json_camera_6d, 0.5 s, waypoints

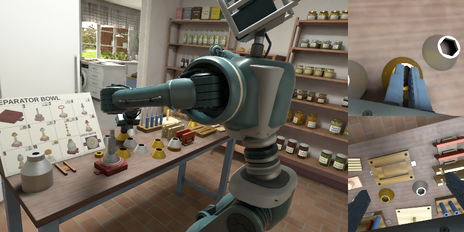R 197 -144 1233, -11 95 28, -65 15 -74, 110. L -261 76 1169, -36 61 70, 87 -4 49, 9. Base. Camera 470, 10 -95 -28
{"right": {"position": [0.197, -0.144, 1.233], "rotation": [0.751, 0.262, -0.607, -0.652, 0.146, -0.744], "gripper": 0.110}, "left": {"position": [-0.261, 0.076, 1.169], "rotation": [-0.328, -0.789, 0.520, 0.873, -0.043, 0.486], "gripper": 0.009}, "base": [0.000, 0.000, 0.000]}

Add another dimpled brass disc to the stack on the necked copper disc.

{"right": {"position": [0.197, -0.144, 1.233], "rotation": [0.751, 0.261, -0.607, -0.652, 0.146, -0.744], "gripper": 0.110}, "left": {"position": [-0.206, 0.037, 1.133], "rotation": [-0.295, -0.791, 0.536, 0.893, -0.029, 0.449], "gripper": 0.011}, "base": [0.000, 0.000, 0.000]}
